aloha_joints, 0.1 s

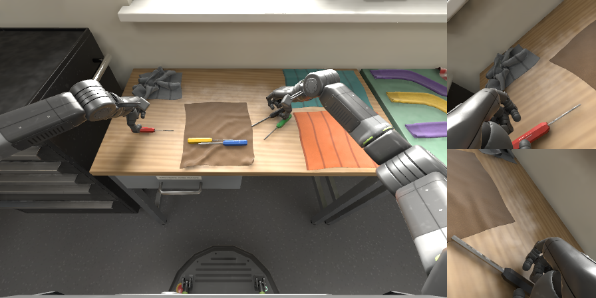R joints 59 31 -53 65 63 -56 -12, 637 -201 788, 0 0 -100, 84 55 -1, 17, tips 17 25 105, 17 69 107, 7 44 75, -10 40 66, -21 39 59. L joints 72 57 -81 101 48 -57 52, 547 278 830, 0 0 -100, -100 3 0, 16, tips 17 -25 107, 18 -69 108, 7 -43 74, -10 -40 66, -22 -39 60. Torso joints 260. Base. Head 0 52. Camera 100 2 1337, 56 0 -83, 0 -100 0
[1.261, 0.997, -1.418, 1.758, 0.839, -0.994, 0.912, 0.17, 0.017, -0.025, 0.107, 0.018, -0.069, 0.108, 0.007, -0.043, 0.074, -0.010, -0.040, 0.066, -0.022, -0.039, 0.060, 1.035, 0.541, -0.919, 1.139, 1.101, -0.977, -0.201, 0.17, 0.017, 0.025, 0.105, 0.017, 0.069, 0.107, 0.007, 0.044, 0.075, -0.010, 0.040, 0.066, -0.021, 0.039, 0.059, 0.260, 0.000, 0.000, 0.000, 0.000, 0.907]

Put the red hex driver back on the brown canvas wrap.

[1.251, 1.025, -1.412, 1.707, 0.884, -0.938, 0.831, 0.17, 0.017, -0.024, 0.107, 0.018, -0.068, 0.108, 0.007, -0.043, 0.074, -0.010, -0.041, 0.065, -0.021, -0.039, 0.059, 1.021, 0.543, -0.917, 1.137, 1.103, -0.960, -0.209, 0.18, 0.016, 0.024, 0.106, 0.017, 0.069, 0.107, 0.007, 0.044, 0.075, -0.010, 0.040, 0.066, -0.021, 0.039, 0.059, 0.259, 0.000, 0.000, 0.000, -0.002, 0.906]
